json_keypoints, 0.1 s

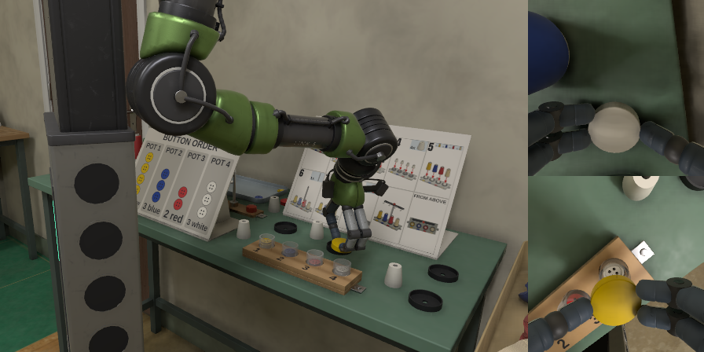R 314 -173 76, -1 -6 -100, -17 -98 6, 33, tips 0 -26 129, 12 24 131, -12 24 130. L 351 653 2, -4 0 -100, 99 10 -4, 35, tips 0 27 129, 12 -25 131, -12 -27 131. Base. Camera -186 -779 429, 45 85 -27, 89 -46 3
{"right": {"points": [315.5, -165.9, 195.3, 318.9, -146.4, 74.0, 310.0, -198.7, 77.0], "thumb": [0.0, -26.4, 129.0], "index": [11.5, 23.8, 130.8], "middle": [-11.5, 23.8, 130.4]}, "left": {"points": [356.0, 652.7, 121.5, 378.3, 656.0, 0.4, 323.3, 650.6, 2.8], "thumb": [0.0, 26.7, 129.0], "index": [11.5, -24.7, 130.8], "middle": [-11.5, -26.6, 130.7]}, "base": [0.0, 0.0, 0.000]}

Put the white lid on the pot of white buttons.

{"right": {"points": [282.8, -97.0, 189.3, 285.4, -83.7, 68.6, 279.0, -121.2, 70.3], "thumb": [0.0, -22.0, 127.7], "index": [11.5, 19.3, 129.0], "middle": [-11.5, 18.8, 127.7]}, "left": {"points": [355.8, 651.6, 118.4, 370.0, 653.7, -2.4, 329.9, 649.8, -0.4], "thumb": [0.0, 23.1, 128.0], "index": [11.5, -23.4, 129.8], "middle": [-11.5, -23.1, 129.8]}, "base": [0.1, 0.0, 0.000]}
